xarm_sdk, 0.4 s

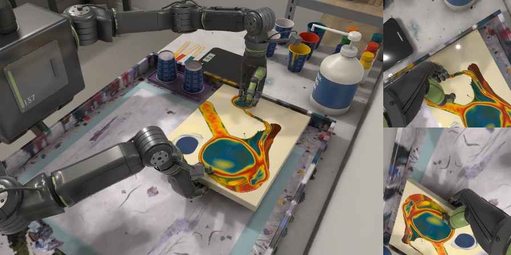R 585 68 57, 22 88 -42, 12 -45 -88, 12, tips 17 39 121, 21 68 125, 4 65 125, -12 66 121, -27 81 110. L 562 345 100, 14 -70 -70, 5 -70 71, 45, tips 15 -17 124, 21 -77 125, 4 -77 125, -12 -78 122, -27 -80 109. Base. Camera 825 -416 738, -38 62 -69, 84 54 2
right.set_servo_cartesian([584.8, 68.1, 56.9, -115.6, -12.0, -8.5])
right.set_gripper_position(110)
right.move_thumb(17.5, 39.5, 121.1)
right.move_index(20.7, 68.3, 125.3)
right.move_middle(4.1, 65.5, 125.1)
right.move_ring(-12.4, 66.1, 120.6)
right.move_little(-27.3, 80.6, 109.5)
left.set_servo_cartesian([562.1, 344.8, 99.5, 134.4, -3.7, 7.9])
left.set_gripper_position(400)
left.move_thumb(14.8, -16.9, 124.5)
left.move_index(21.3, -77.0, 125.4)
left.move_middle(4.0, -77.1, 125.0)
left.move_ring(-12.5, -77.8, 121.8)
left.move_little(-27.0, -79.6, 108.8)
base.move(0.0, 0.0, 0.0)

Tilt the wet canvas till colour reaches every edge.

right.set_servo_cartesian([585.1, 22.7, 58.3, -115.9, -12.3, -8.4])
right.set_gripper_position(0)
right.move_thumb(17.1, 55.2, 114.7)
right.move_index(20.4, 50.4, 120.0)
right.move_middle(4.4, 56.8, 121.9)
right.move_ring(-12.4, 63.1, 120.7)
right.move_little(-27.2, 80.5, 109.5)
left.set_servo_cartesian([562.0, 344.3, 99.7, 134.4, -3.7, 7.9])
left.set_gripper_position(402)
left.move_thumb(14.7, -16.8, 124.5)
left.move_index(21.3, -77.3, 125.4)
left.move_middle(4.0, -76.9, 125.5)
left.move_ring(-12.5, -77.6, 121.8)
